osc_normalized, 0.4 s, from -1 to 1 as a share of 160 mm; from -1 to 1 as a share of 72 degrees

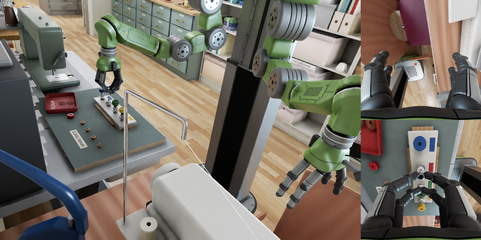R 466 -282 124, 0 -1 -100, -100 2 0, 8, tips 19 -11 146, 18 13 146, -18 6 144, -18 -5 144. L 333 527 181, 0 0 -100, 96 -28 0, 126, tips 18 74 147, 18 -74 147, -18 -74 147, -18 74 147. Base. Camera 904 660 625, -58 -63 -52, -78 61 12

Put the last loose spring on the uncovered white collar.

[-0.002, 0.045, -0.023, 0.000, 0.000, 0.000, 1.00, 0.000, 0.000, 0.000, 0.000, 0.000, 0.000, 0.000, 0.000, 0.000, 0.000, 0.000, 0.000, 0.000, 0.000, 0.000, 0.000, 0.000, 0.000, -1.00, 0.000, 0.000, 0.000, 0.000, 0.000, 0.000, 0.000, 0.000, 0.000, 0.000, 0.000, 0.000, 0.000, 0.000, 0.000]
